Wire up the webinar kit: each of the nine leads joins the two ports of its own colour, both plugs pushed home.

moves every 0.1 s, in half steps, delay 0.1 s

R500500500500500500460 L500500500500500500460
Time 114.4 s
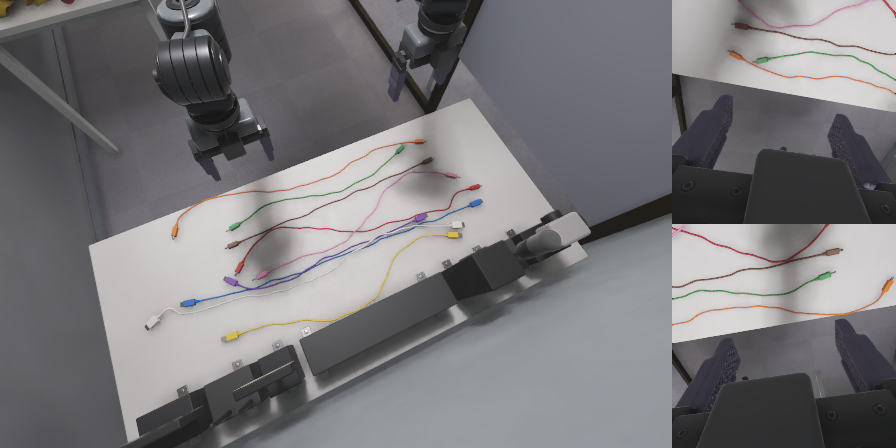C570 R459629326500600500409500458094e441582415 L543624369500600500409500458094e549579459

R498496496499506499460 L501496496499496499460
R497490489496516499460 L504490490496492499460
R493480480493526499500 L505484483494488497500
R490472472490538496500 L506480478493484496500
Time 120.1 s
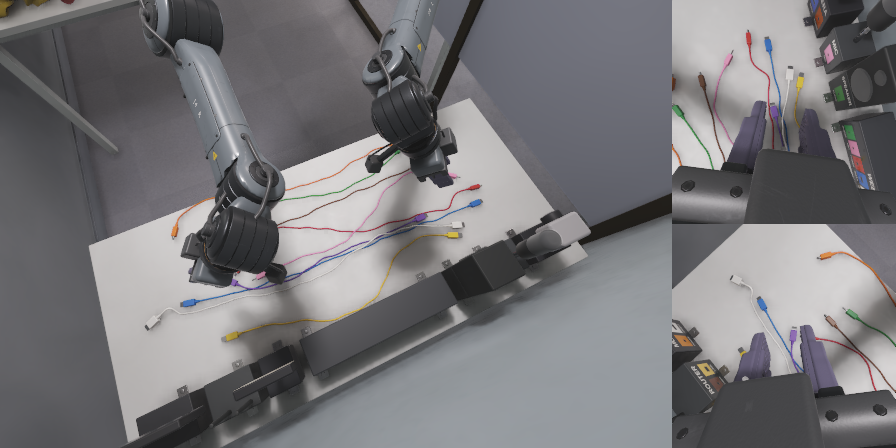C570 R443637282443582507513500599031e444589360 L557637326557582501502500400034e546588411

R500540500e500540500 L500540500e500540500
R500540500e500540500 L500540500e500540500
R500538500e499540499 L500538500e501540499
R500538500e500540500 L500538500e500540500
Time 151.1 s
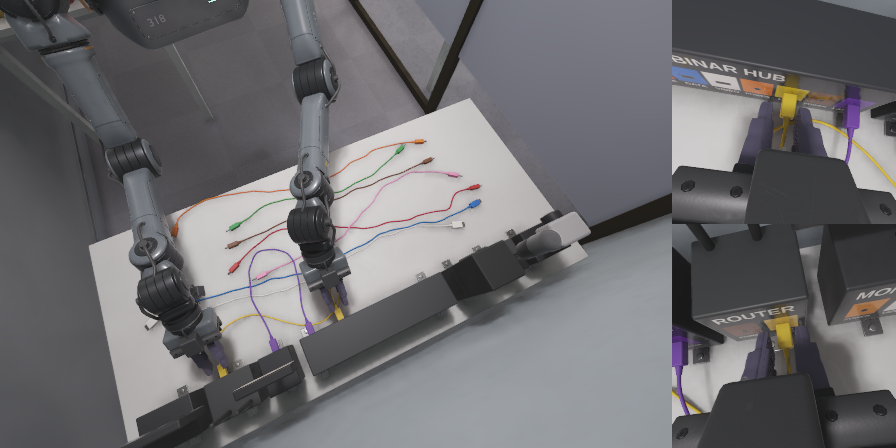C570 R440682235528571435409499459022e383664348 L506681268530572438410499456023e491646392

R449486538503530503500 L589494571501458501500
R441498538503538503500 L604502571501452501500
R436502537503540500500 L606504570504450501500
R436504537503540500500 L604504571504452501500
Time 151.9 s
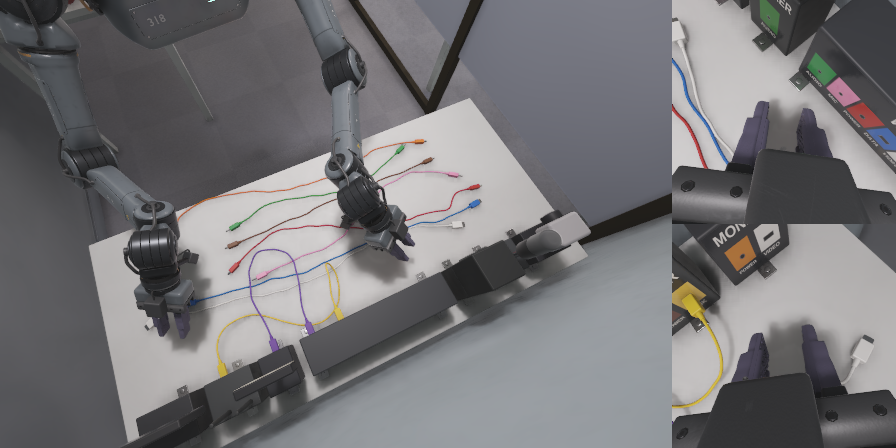C570 R412681254490575434401500516034e353663344 L552681302561575476464499407030e510649404

R436504534504540501500 L602504569501452501500
R442504531506536500500 L595502565501456501500
R453502525503530500500 L585500559501460501500
R463502520501524499500 L567502548501468501500
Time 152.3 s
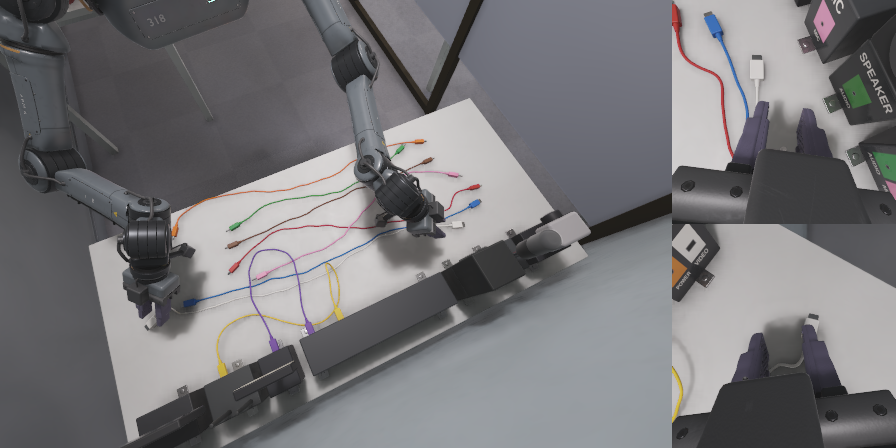C570 R400682261473576441409500541034e343654338 L574682317565576498498500400030e516643403

R472500513501516499500 L548502533501478501500e514484499
R482502508501510501500 L528502520500488500500e510492501
R494500503 L512498508500494500500e503494500
L500500500e500498500
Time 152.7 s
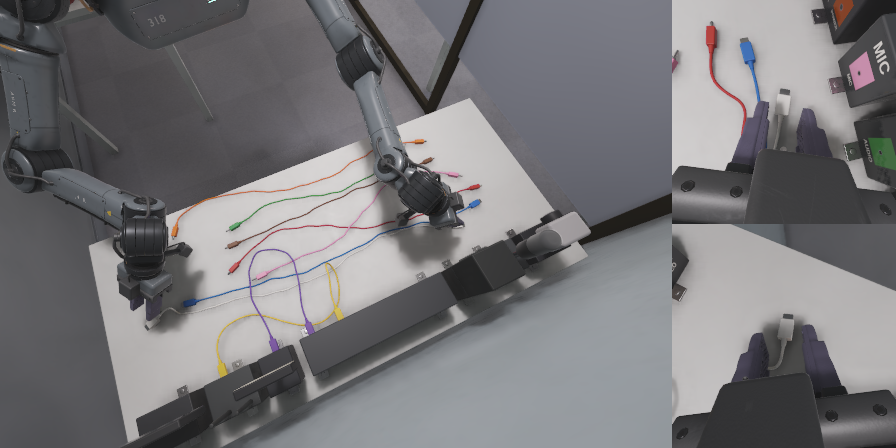C570 R396682263468577444413500549034e340652337 L581682322564577506509500400030e517641403

Le499500501
R500500500
R498506496503500497500 L504506501
R497516489508500494500 L511516500500502500500
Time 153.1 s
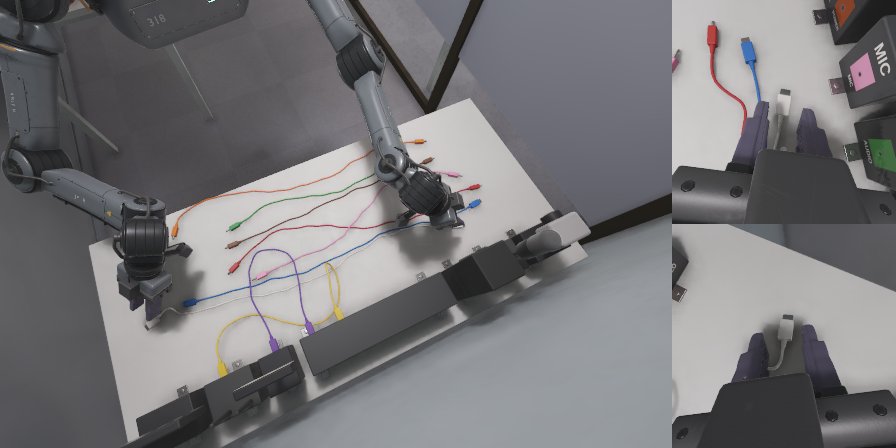C570 R396682263469577445413500549034e341653337 L581682322564577506509501400030e517640403

R494526483512500492500 L520526499
R491534478517500491500 L525536499
R489542479515500492500 L523540499499502499500
R492546488508500494500 L511542500
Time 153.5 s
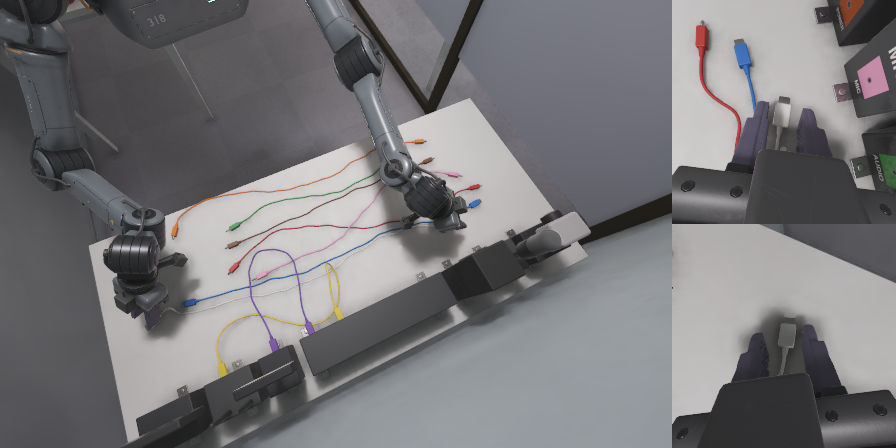C570 R394690258474585454413500549034e349661343 L586690321564576505508500400030e516640400

R497540497503500497500 L504538501
R499528501 L500528500
R500514497 L500516497
hold
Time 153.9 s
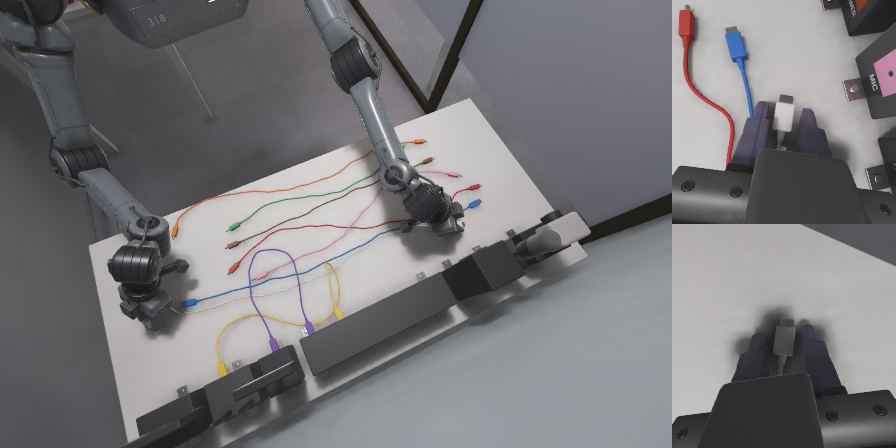C570 R394696258475586455413500549034e352664346 L586696321564576505508500400030e513639399

hold
R500500503500500500465 L501500501500500500470
hold
R500500500
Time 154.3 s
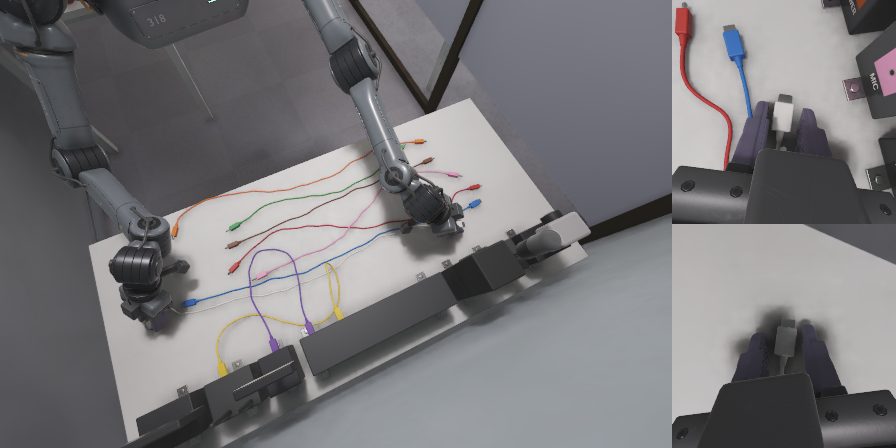C570 R394696258475586455413501549034e352664347 L586696321564576505508500400030e514639399

hold
hold
hold
hold
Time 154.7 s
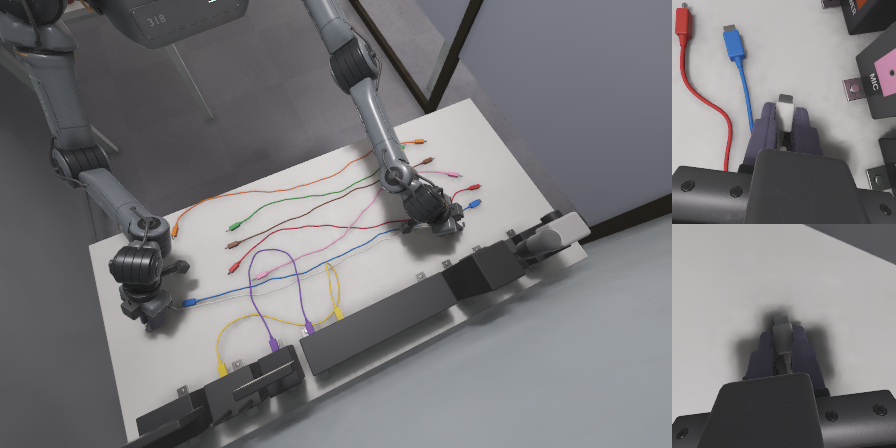C570 R394696258475586455413501549017e352664346 L587696321564576505508500400018e514639399

hold
R501484501 L497478500
R503464503 L491454498
R507444498499494501500 L474436487500508500500
R508436491499486501500 L452430475501520501500
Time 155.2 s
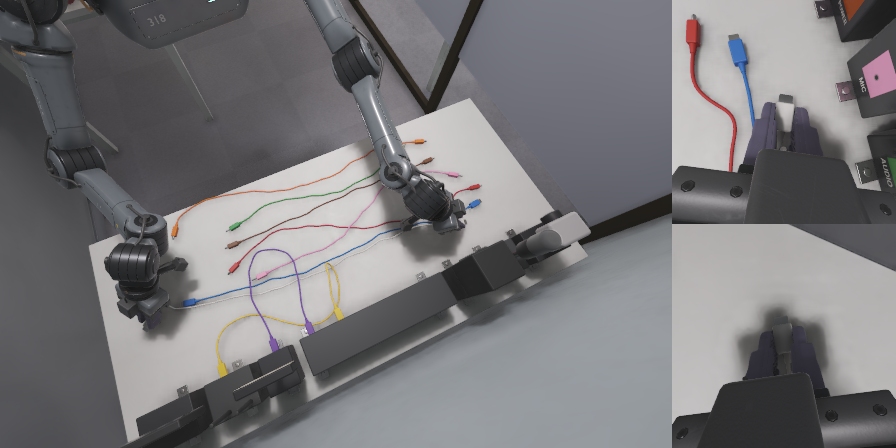C570 R395689258476585454412500547017e350661344 L584687320565576503505500400018e516641402

R513450477496474502500 L426452459501536501500
R520468461493462502500 L407478445500548500500
R522484455492456503500 L398494439500552500500
R519492452492456503500 L397496435500554503500
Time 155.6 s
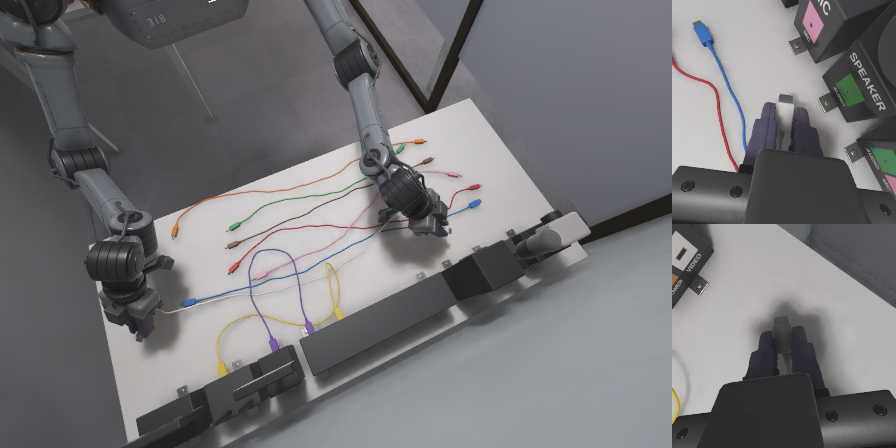C570 R399681250488583446403500523017e356664346 L564680309562577482472500404018e515648407

R519496450490456502500 L398496434500554503500
R519496450489456500500 L398496434499554501500
R518498451490456499500 L398496436500554500500
R519500450490456499500 L397496438500554500500
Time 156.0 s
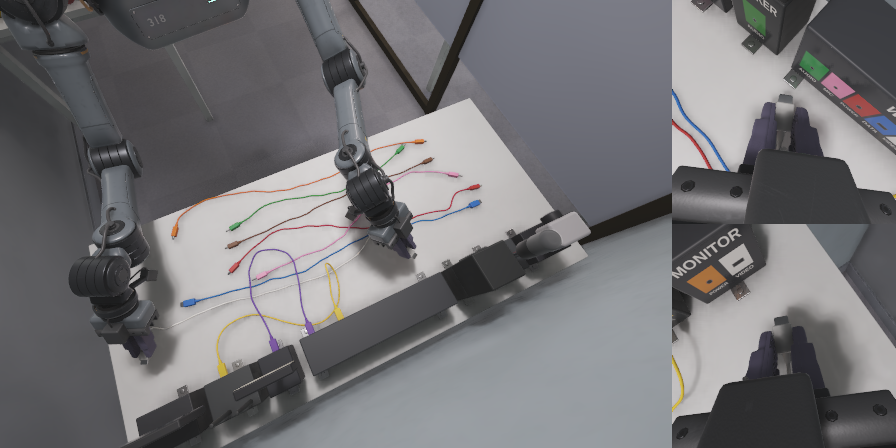C570 R403680240507579440401500489017e373668352 L542679295548577459435500424018e506653406

R520504448490456499500 L399496435499552501500
R523510448491458498500 L405502435499550501500
R522526452494470497500 L429522438500540500500
R521538459497484497500 L459540444500528500500
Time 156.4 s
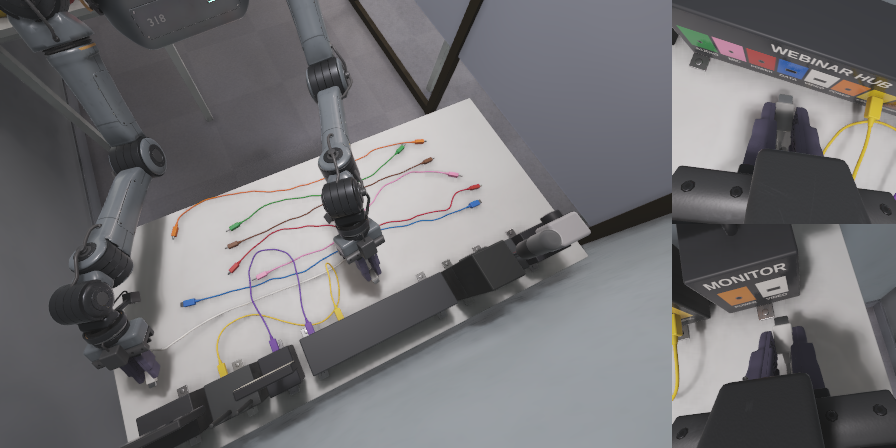C570 R407683228526576440408500460017e385663349 L522681281530577444412500452018e496653400

R516530468 L488534457500514500500
R510514477 L509520470
R507504487 L509508484
L504502496
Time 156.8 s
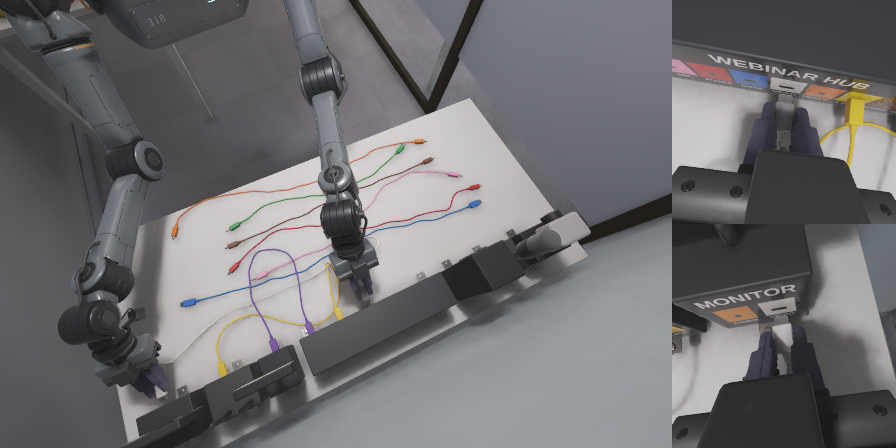C570 R410687223528575440409501458017e386660345 L521686273527577442409500458018e495648395

hold
hold
hold
hold
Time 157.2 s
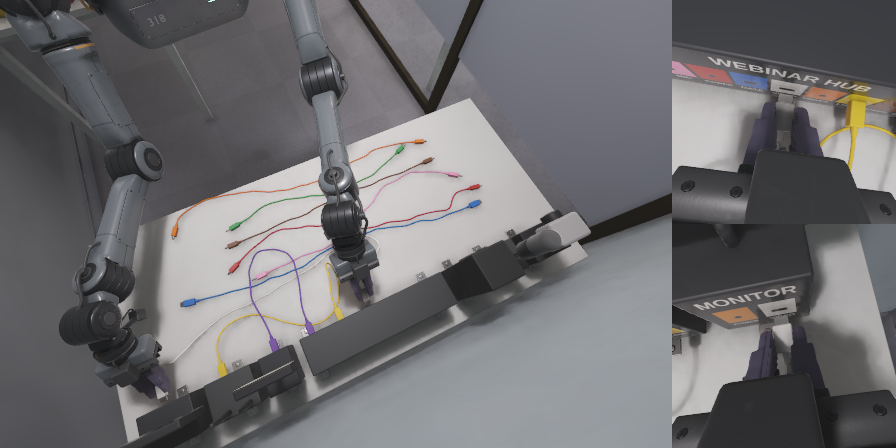C570 R410687223528575440409501458017e386660345 L521686273527577443409500458018e495648395

R501500496499500501500 L503502497499502501500
R502498491 L504504493497504500500
R504498490 L504502490
R505498488 L504498490
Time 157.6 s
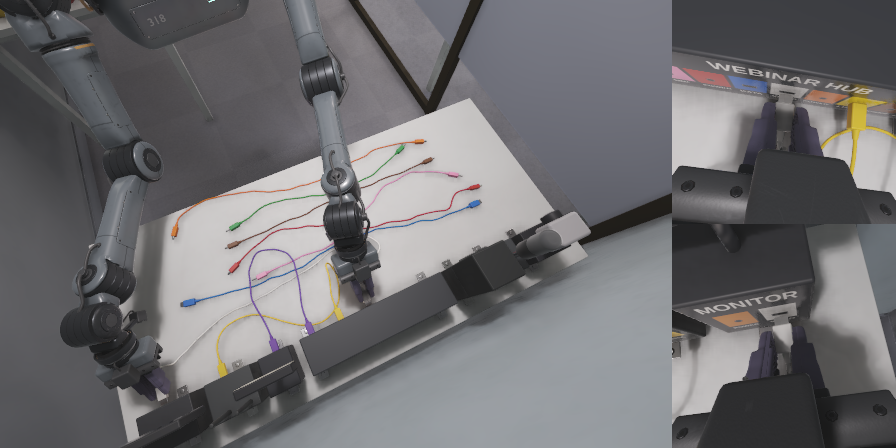C570 R411687222528575440409500458017e386660344 L521687272526577441409500459018e495647394

R507496487 L505496488
R509494484499500499500 L509494484499500499500
R512490478496500499500 L513490480496500499500
R514486472494500497500 L516486474494498497500
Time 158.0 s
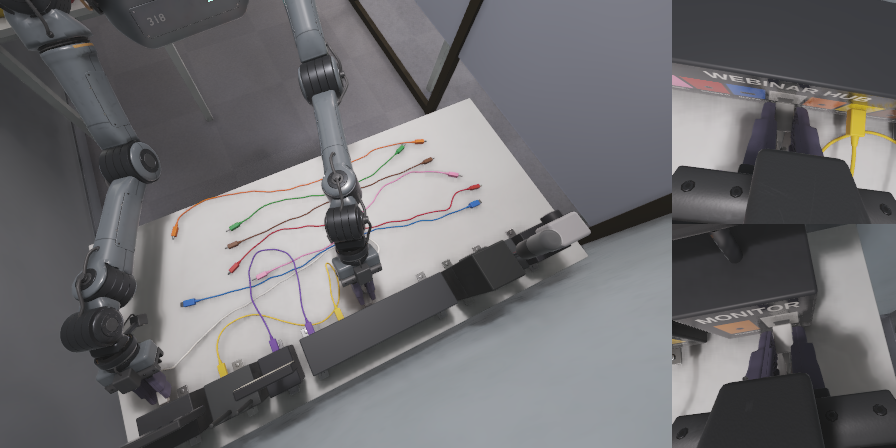C570 R412687220528575440409500458017e386657341 L522687271525577441408500460018e495643392

R516482468 L519484471493498496500
R517480467493500496500 L519480471
R521478462 L521478465491500498500
R522476458490500496500 L522476461
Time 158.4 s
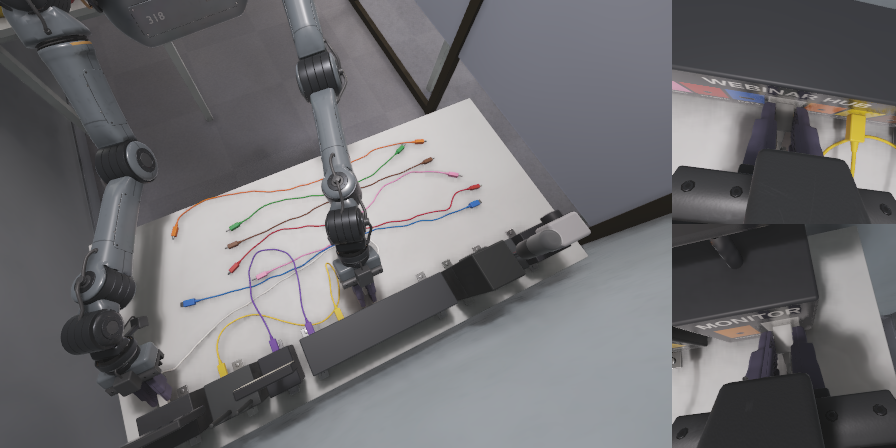C570 R412687219528575440409500458018e386655339 L522687270526577441409500459018e494640389

R524474457
R524474457 L524474459
hold
R520476464
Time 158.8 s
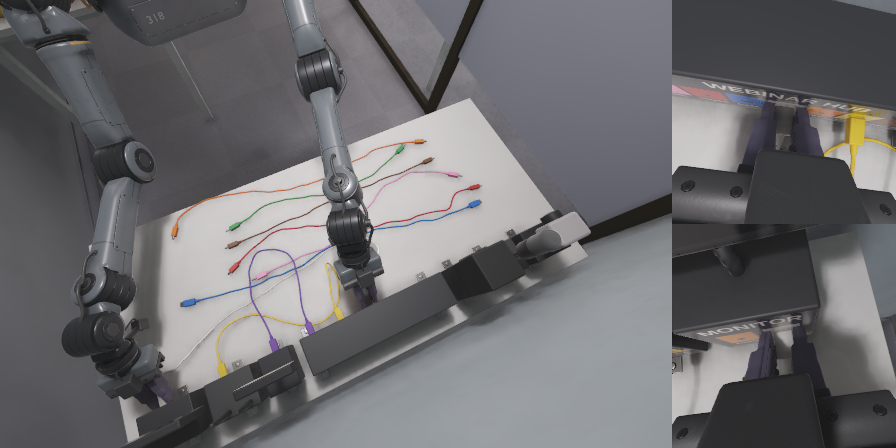C570 R412687218528574439409500458018e386654338 L523687269526577441409499459018e494639388

hold
hold
R514484475496500499500 L514484475494502497500
R508490486497500500500 L509490487497500497500
R504496496499500501500 L504496496499500499500
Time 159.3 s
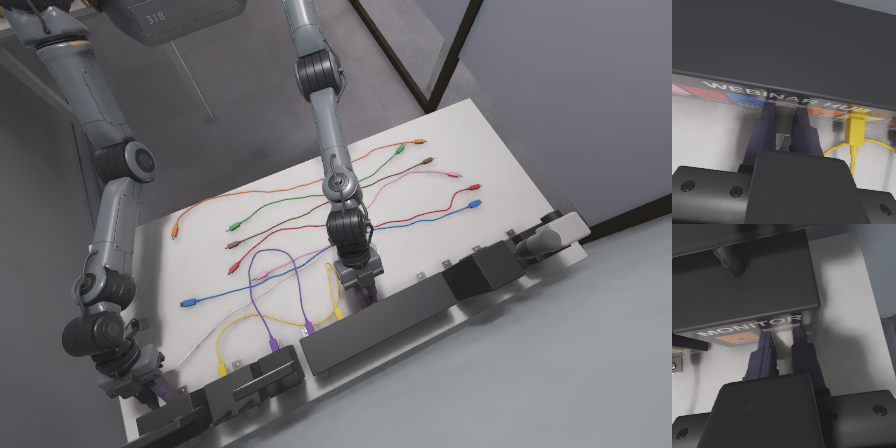C570 R412687218528575440409500458018e386655340 L523687269526577441409499459018e494641390

R500500500500500500500 L500500503500500500500
R499502501500500500500 L500502503
hold
hold
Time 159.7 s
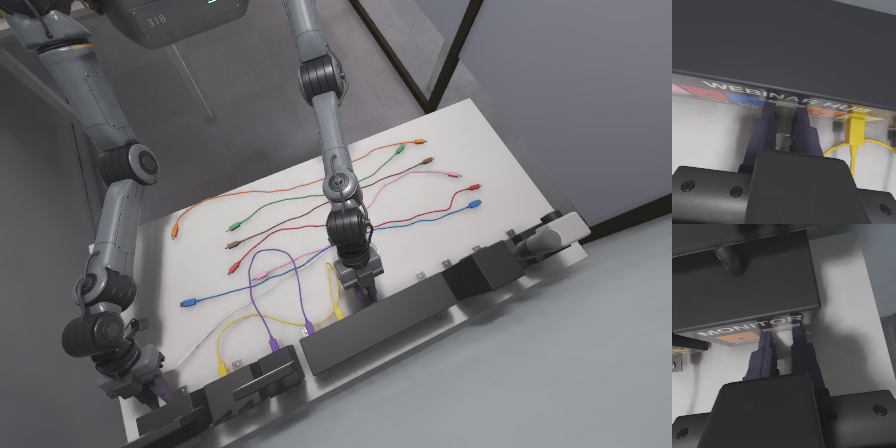C570 R412687218527575440409499458017e386657341 L523687269526576441409499459018e494643391

R500502503
R500502503500500500510 L499502504501500501510
R500502503503500500509 L499502504501500501509
hold
R497502503500500500500
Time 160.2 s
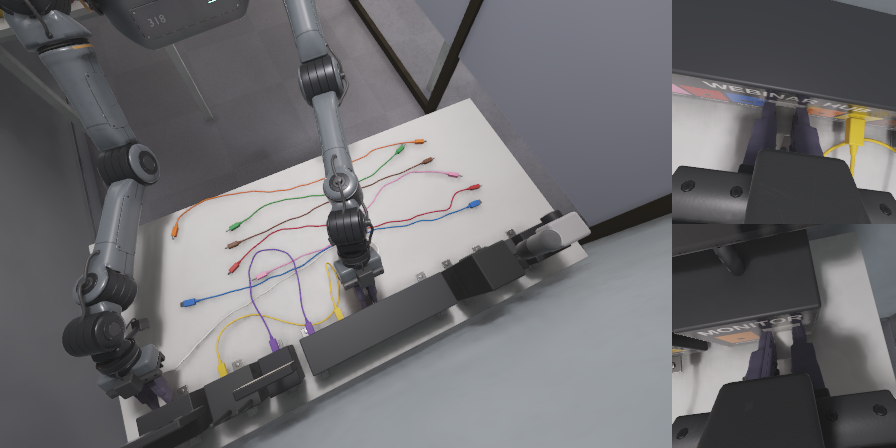C570 R412687218527575440409499458021e386656341 L523687269526577441409499459018e494643391

hold
hold
R500494500 L500498500
R496480510 L497488506
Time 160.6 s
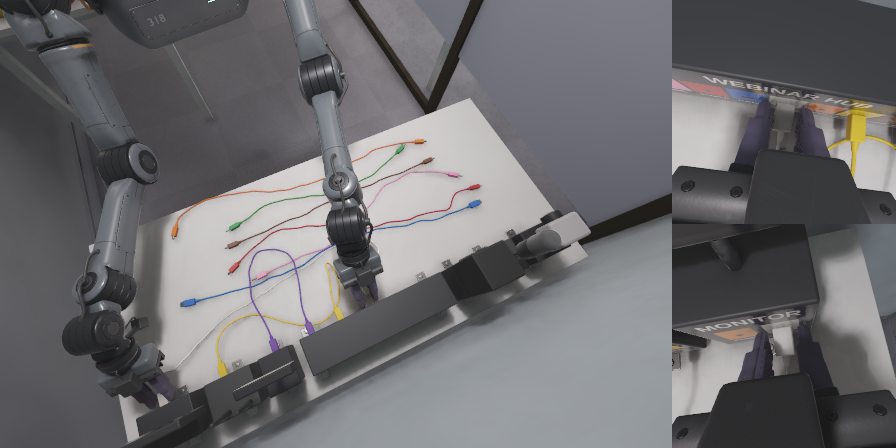C570 R412687219527575440409499458026e386657341 L523687270525577441409499459027e494644392

R490468523500504500500 L494478516
R476468538501518501500 L489470533500496500500
R465474550501534501500 L486468547500490500500
R461486554500546500500 L483480566500482500500
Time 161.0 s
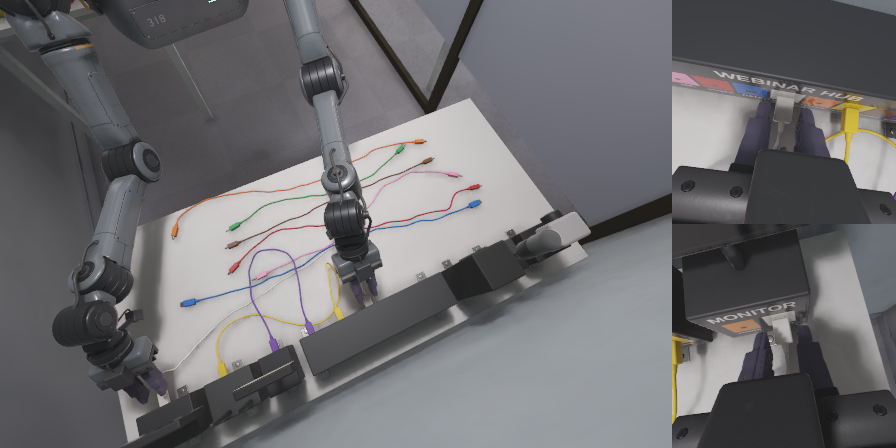C570 R408681225521575438406499467026e383663347 L521681275527577442410499457027e495651398

R463498553501552499500 L481494583501474499500
R464504548503554500500 L480502593501468499500
R464504545501554501500 L480504593500466500500
R464504545501554501500 L481506591500466500500
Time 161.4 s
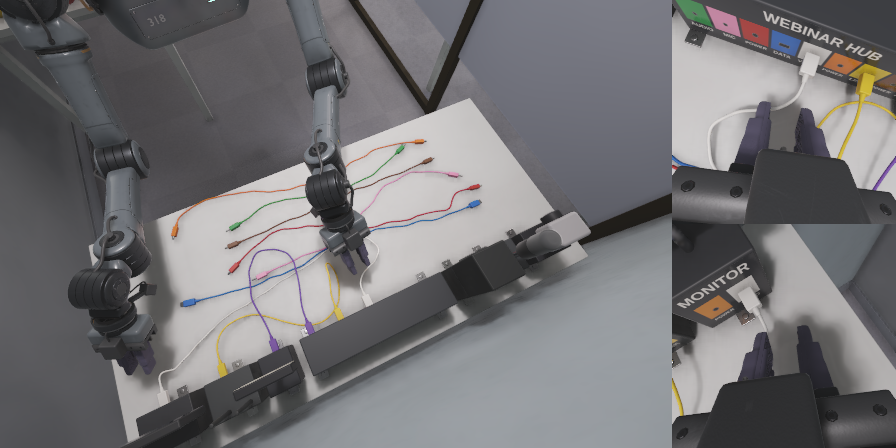C570 R400680236496576435400500506026e367666348 L517680294539577449421499439027e501660411

R461506548503554500500 L481506594501464499500
R460506547501554499500 L483506593501466499500
R459506544500554500500 L484506588503468500500
R459504541501550501500 L486504577503470500500
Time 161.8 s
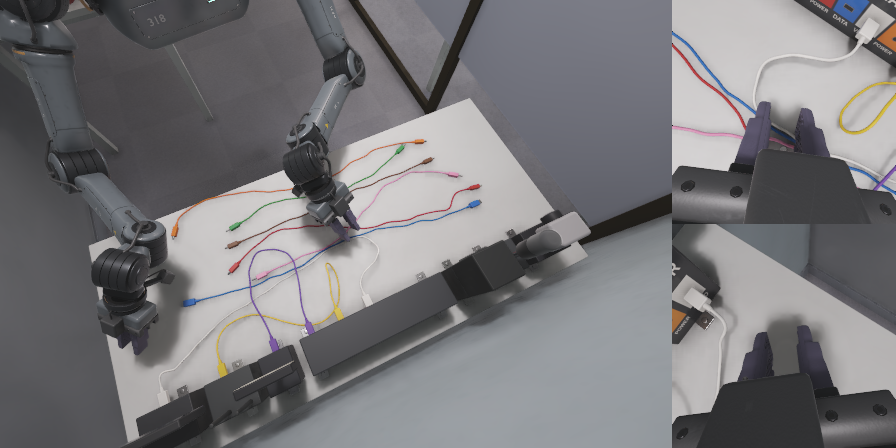C570 R393681248472576442410500545026e350653335 L512681315550577460438500421027e514658419

R462502536503544500500 L490504561500476500500e535484515
R470502527503536500500 L493502546500482500500
R481500518501524501500 L497502533503488500500
R490498507500512500500 L499500516
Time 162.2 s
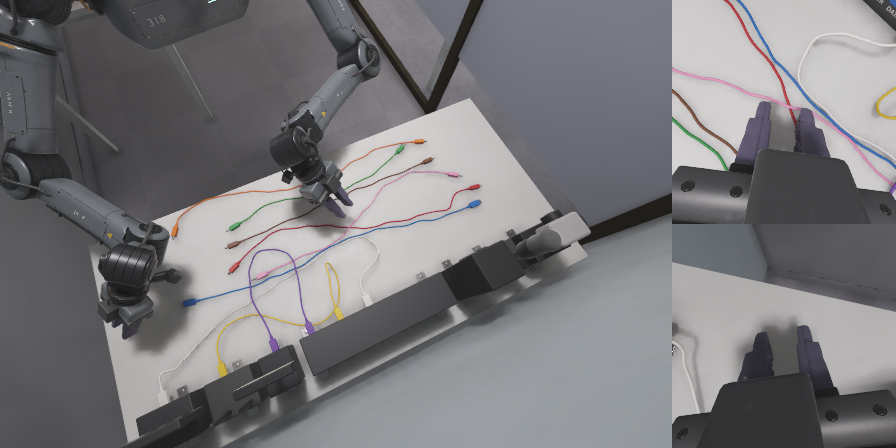C570 R386682254457577453426500567026e345645329 L510682326556577468451500413027e519656422

L500500503500496500500
L500500500
L500500500500500500500
hold
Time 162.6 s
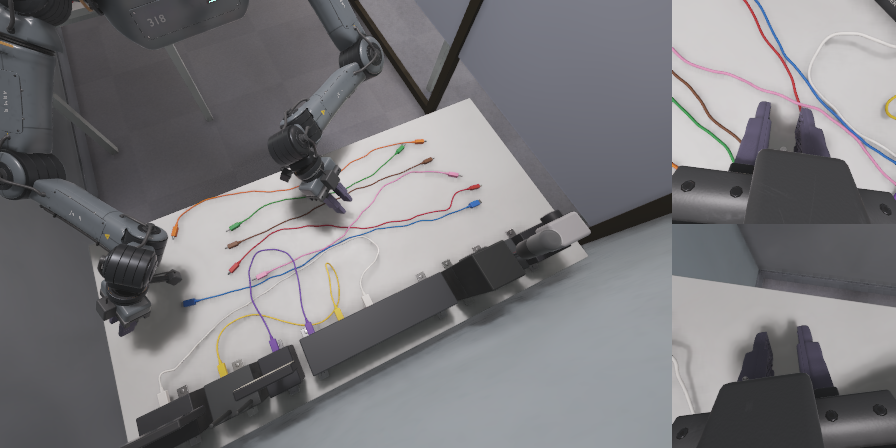C570 R385682255454577455430500571026e345643328 L510682328557577471454500411027e520655422

B501506500
B501516500
B502527501
R509504505 B503537501
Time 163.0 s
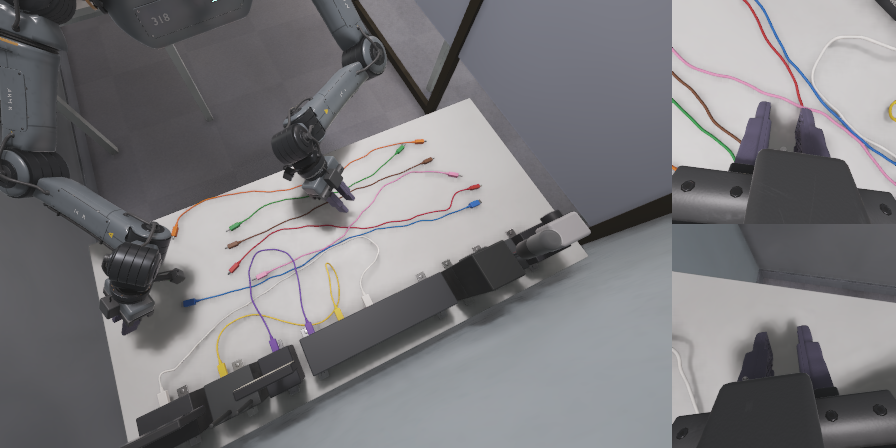C570 R390681258454577455430500571026e351643331 L515682331557577471454500411027e526655424

B504546500
B505553500
B506559501
B506562501
